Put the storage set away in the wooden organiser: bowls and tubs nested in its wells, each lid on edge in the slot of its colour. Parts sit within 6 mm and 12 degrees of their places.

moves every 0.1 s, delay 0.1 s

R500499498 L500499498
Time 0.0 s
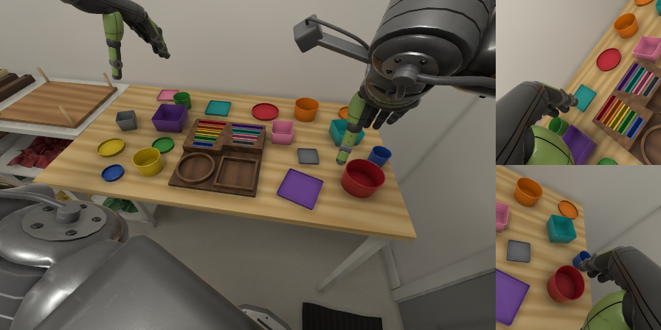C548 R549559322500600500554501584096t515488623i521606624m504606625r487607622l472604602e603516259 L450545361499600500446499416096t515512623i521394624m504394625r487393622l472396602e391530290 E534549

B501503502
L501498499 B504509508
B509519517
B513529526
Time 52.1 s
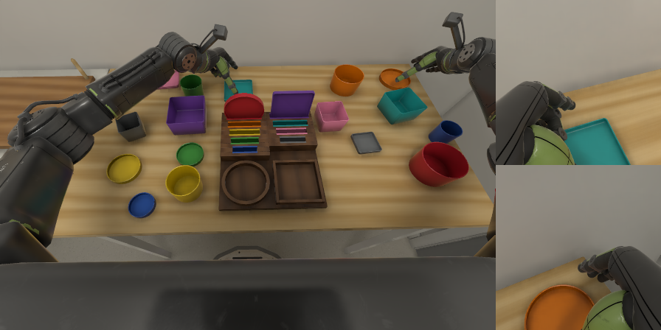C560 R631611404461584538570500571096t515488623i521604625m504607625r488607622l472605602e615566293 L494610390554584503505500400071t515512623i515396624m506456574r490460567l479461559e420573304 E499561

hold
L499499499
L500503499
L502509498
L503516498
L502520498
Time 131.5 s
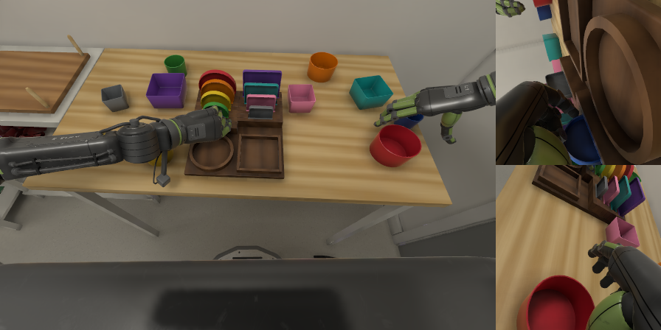C560 R602600333498600496405500531096t517465608i521628610m504618614r485609614l470598604e638546256 L481610347503553585400500503048t515496624i515410625m506457574r490460566l479461560e387563280 E499561

Rm500508496r502513493l500514487
R499500499t499505504i500488509m500495506r501496505l503493507
R498504500t501512509i500487510m500488509r500490509l503492509
R498508500i500487510m500488509r500489509l503491509
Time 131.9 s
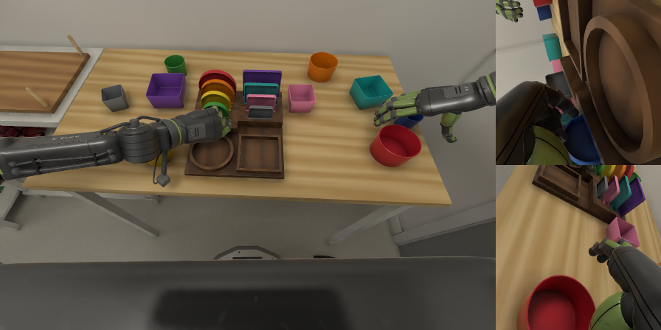C560 R602601333498600496405500531096t514466609i521625612m504626613r488626608l470619590e638546256 L481610347503553585400500503048t515496624i515410625m506457574r490460566l479461560e387563280 E499561

R499506499t501510507m500494504r500493505l501495504
Rt500506504i500495503m500496503r500495503l500496503
R499499499t500504503m500497503r500496503
Rm500499500
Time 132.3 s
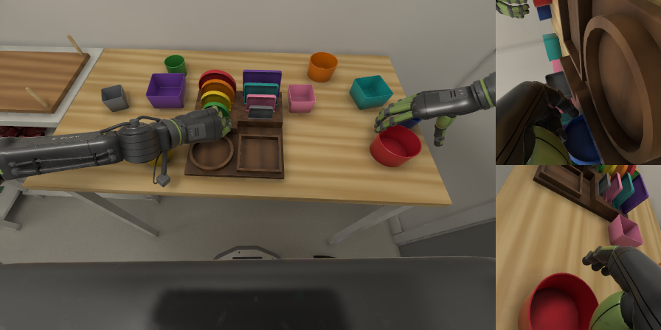C560 R601603333498600496405500531096t515478618i521614620m504616620r488616616l472611597e638546257 L481610347503553585400500503048t515496624i515410625m506457574r490460566l479461560e387563280 E499561

Rt500497498i500497502m500498501
R499501499t500496497i500499500
R499509499t500500499i500499500m500500501
R498516500t500507503i500497501m500499500
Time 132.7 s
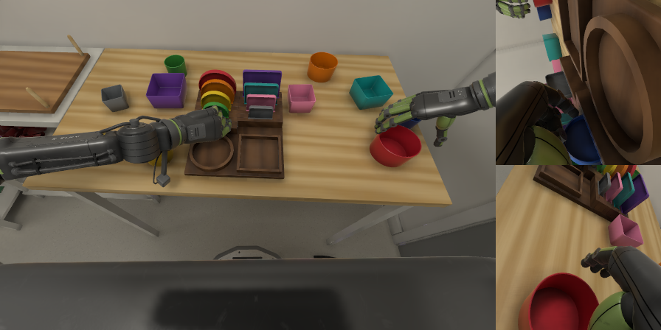C560 R601604333498600496405500531096t515477617i521611621m504613621r488614618l471611598e638547257 L481610347503553585400500503048t515496624i515410625m506457574r490460566l479461560e387563280 E499561

R499516500t500503502i500501500
R499512499t500502500i500499500m500498500
R499505499t500505502i500498501m500498501
Rt500499500i500502499m500501500
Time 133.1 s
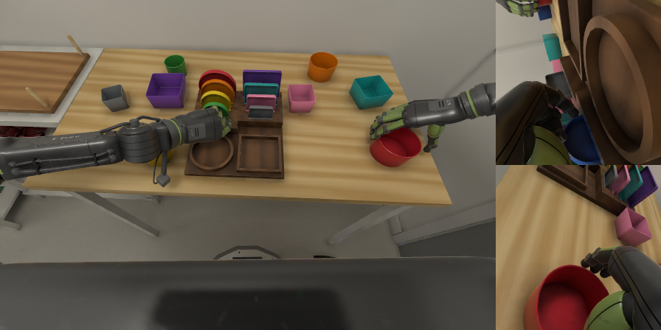C560 R601611333498600496405500531096t515481619i521610621m504612621r488614618l471611598e638548258 L481610347503553585400500503048t515496624i515410625m506457574r490460566l479461560e387563280 E499561

Rt500499500
Rt500502502i500496503m500494504r500492504l500493505
Rt500511505i500489505m500489504r500487504l501490507
Ri500487504m500488503r500488503l501490506
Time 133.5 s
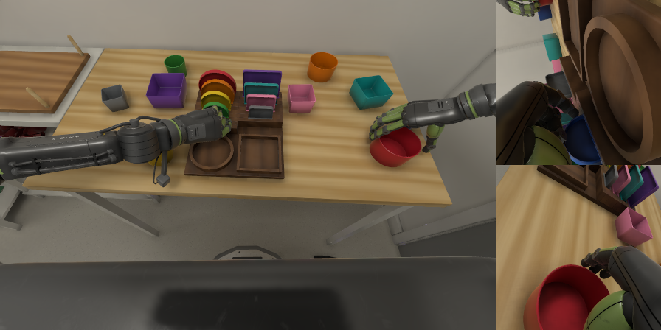C560 R601611333498600496405500531096t515483621i521611622m504610624r488610620l471608600e638548258 L481610347503553585400500503048t515496624i515410625m506457574r490460566l479461560e387563280 E499561

Rt500508502i500497501m500500501r500494501l501496502
Rt500506502i500498501m500502500l500499501
Rt501509502
Rt500507501i500497501
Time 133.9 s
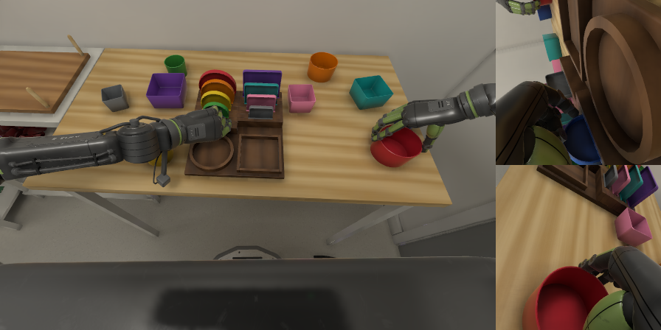C560 R601611333498600496405499531096t515486622i521606624m504605625r488601622l472601604e638548258 L481610347503553585400500503048t515496624i515410625m506457574r490460566l479461560e387563280 E499561

Rt500509502i499494502m500498500r500499500l500499501
Rt500512504i499488503m500494501r500494500l500495502
Rt500512504i499486503m500493500
R499499499t501515504
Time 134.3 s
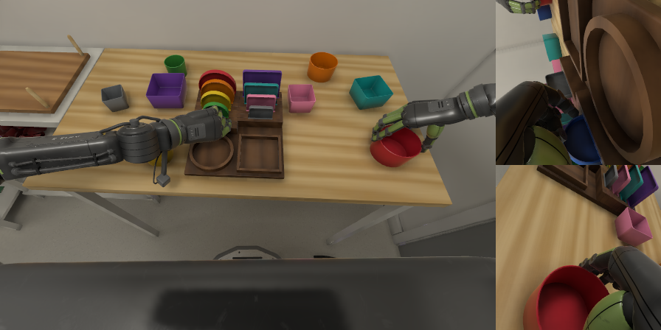C560 R601611333498600496405500531096t515488623i521604625m504603626r488598622l472597606e638548258 L481610347503553585400500503048t515496624i515410625m506457574r490460566l479461560e387563280 E499561

R499498499t501519505i500490502r500499500 L499497498
R497492499t501522505 L499492492499499500500
R491484499 L498485488497496500500t500508500i500492500
R475479498t500522505i500489502m500494501r500498500 L491475489493490499500t500516498i500485498
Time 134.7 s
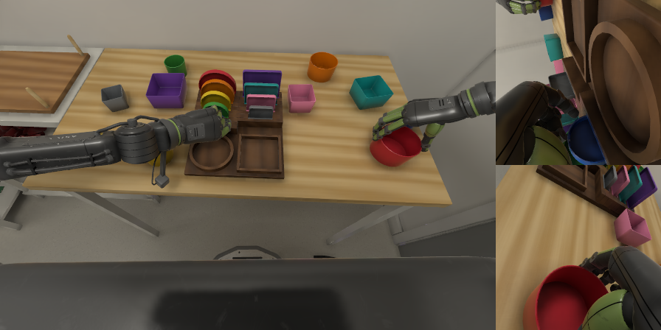C560 R600609333498600496405500531096t516487622i521603625m504603625r488598621l473593608e638548257 L481608345502554584400500502048t515496624i515410626m506457574r490460566l479461560e387562280 E499561

R458479498500499500500 L484467495488483497500i500486498
R445484498t498521505i500486503m500492501e498498514 L480470506484477496500t500509499
R439490498e496497519 L479477515483474495500
R437494498 L480482519484474493500
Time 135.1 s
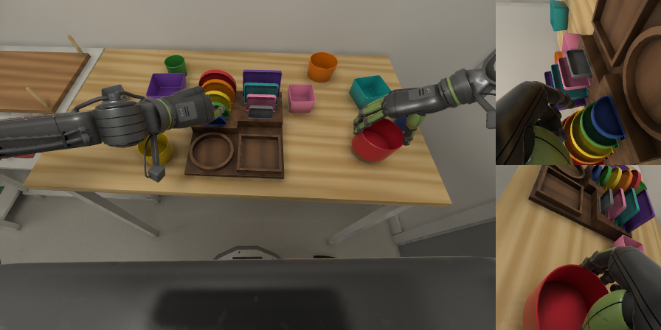C560 R579601332499600496405500531096t515488623i521603624m504603625r488598621l473593608e637547263 L472596346481571567405502470072t515512623i515394624m506457574r490460566l479461560e387553283 E499561

R436496498 L481486519485474491500
R436497497 L483490517485474489500
R435497497501499501500 L484491516486474488500
R436497498e478500542 L484494516487474487500
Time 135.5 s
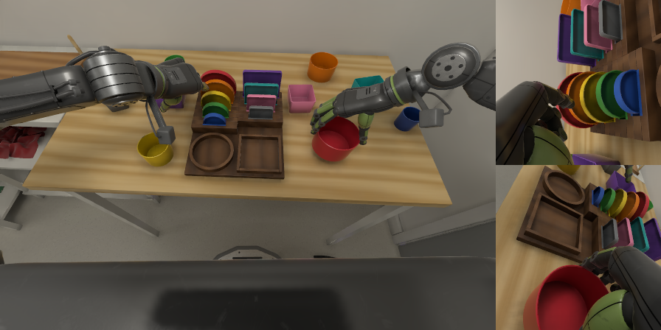C560 R555600331499600496405500530096t515488623i521603624m504603625r488598621l473593608e633547272 L465593352472586543421505439072t515512623i515394624m506457574r490460566l479461560e389550285 E499561

R436497498e475498543 L483496518488474487500
R436497498e468500545 L481499522489474486500
R437498498e464499544 L479503526490474485500
R437498498500500501500 L476507532491474484500
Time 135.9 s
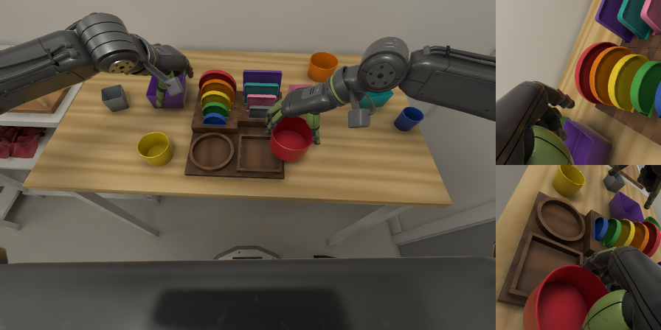C560 R527600330498600496404500529096t515488623i521603624m504603625r488598621l473593608e622548291 L458592360480597517452505413072t515512623i515394624m506457574r490460566l479461560e391550288 E499561

R437499498 L474512536492474484500e507505507
R437499498t501521505i500488503r500496501 L473514539494475484500
R438500498501499500500 L474515538497478486500
R442500498 L481512529498484490500
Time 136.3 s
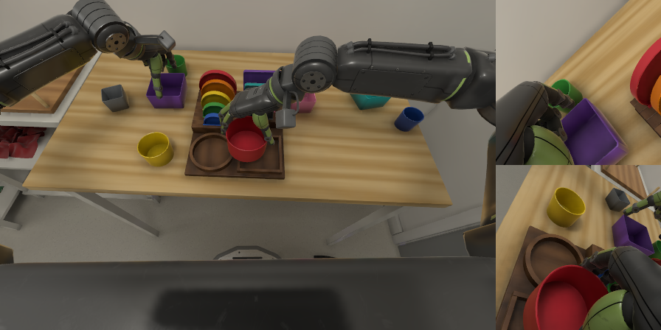C560 R500600328498600496404499529096t515487623i521603625m504603625r488598622l473593608e602547308 L448598375501600501489501401072t515512623i515394624m506457574r490460566l479461560e394552290 E499561

R449500498t499521505r500498500e452499520 L488507518500490494500
R464500498 L496503507
R479499498 L500500501501499500500
R492498499 L502497499
